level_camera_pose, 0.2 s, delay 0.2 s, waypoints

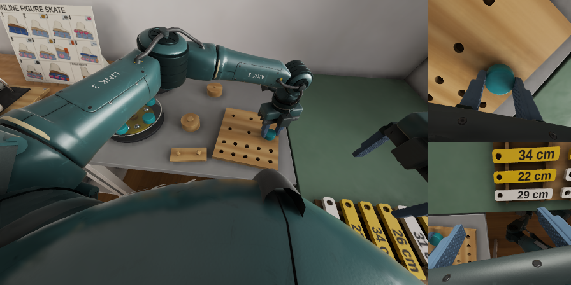R 309 282 118, -1 100 1, 7 1 -100, 106. L 195 432 351, 0 100 -1, 98 0 19, 39. Base. Head 17 54. Camera 466, 0 81 58, 100 0 0
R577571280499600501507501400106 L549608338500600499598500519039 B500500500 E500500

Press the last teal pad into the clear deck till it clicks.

R577571280500600501507501400106 L546595338500600499598500518029
